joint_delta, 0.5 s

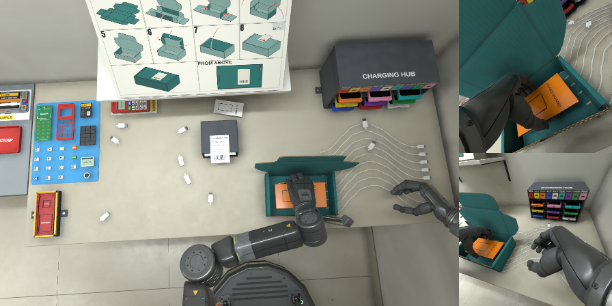R joints 20 60 5 100 88 -70 25, 481 -361 976, 3 65 -76, 100 -4 0, 26, tips 15 27 124, 21 67 125, 4 67 125, -13 68 122, -28 70 109. L joints 71 0 -77 83 29 -88 73, 522 -109 873, 2 -1 -100, -100 6 -2, 74, tips 15 2 125, 21 -87 125, 4 -87 126, -13 -85 122, -28 -89 109. Torso joints 268. Base. Camera 421 124 1984, 22 -1 -98, -6 -100 0

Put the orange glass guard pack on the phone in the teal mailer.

R500500500500500500500501t500500500i500500500m500501500r500500500l500500500 L477500487486479525506485t500483501i500508500m500506499r500502500l500499500 B500500500
